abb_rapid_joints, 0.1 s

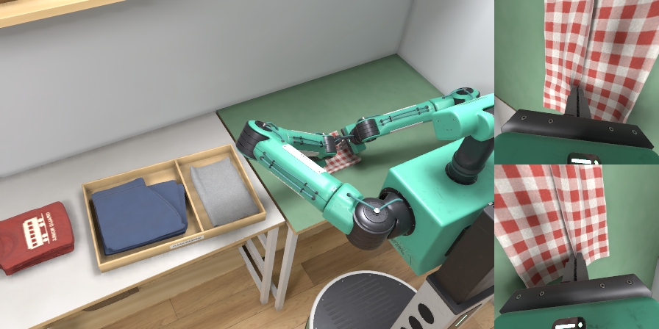R joints 70 34 -96 109 40 -75 -5, 588 -108 802, 47 0 -88, 88 -1 47, 2. L joints 94 22 -126 108 50 -59 14, 583 77 802, 46 -1 -89, -89 1 -46, 2. Torso joints 617. Base. Camera -338 843 2166, 57 -31 -76, -45 -89 3
T_ROB_R: MoveAbsJ [70.3,34.2,-96.0,109.3,39.9,-75.3,-5.3], vmax, fine, tool0;
T_ROB_R: g_MoveTo 2.0;
T_ROB_L: MoveAbsJ [94.4,21.9,-125.6,108.1,49.9,-59.1,14.2], vmax, fine, tool0;
T_ROB_L: g_MoveTo 1.8;
Set_torso [617.4];
Set_base [0.0,0.0,0.0];

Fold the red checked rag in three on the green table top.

T_ROB_R: MoveAbsJ [70.2,34.1,-96.0,109.1,39.9,-75.2,-5.4], vmax, fine, tool0;
T_ROB_R: g_MoveTo 3.2;
T_ROB_L: MoveAbsJ [94.1,21.9,-125.7,108.1,49.6,-59.2,14.4], vmax, fine, tool0;
T_ROB_L: g_MoveTo 0.0;
Set_base [0.1,0.0,0.0];
